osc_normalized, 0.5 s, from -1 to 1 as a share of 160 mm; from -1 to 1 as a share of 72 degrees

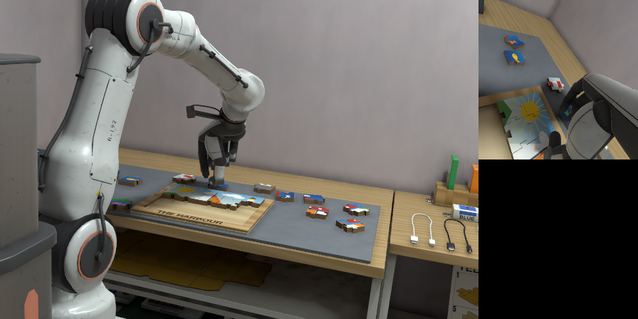R 656 -17 45, 1 0 -100, 81 58 1, 27, tips 23 33 154, 24 101 156, 9 61 105, -14 57 94, -31 56 85. Base. Camera -592 -445 434, 93 27 -24, 29 -95 8

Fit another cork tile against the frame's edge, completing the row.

[0.408, 0.545, -0.044, -0.008, 0.001, 0.476, 0.60, 0.000, 0.000, 0.000, 0.000, 0.000, 0.000, 0.000, 0.000, 0.000, 0.000, 0.000, 0.000, 0.000, 0.000, 0.000, 0.000, 0.000, 0.000]
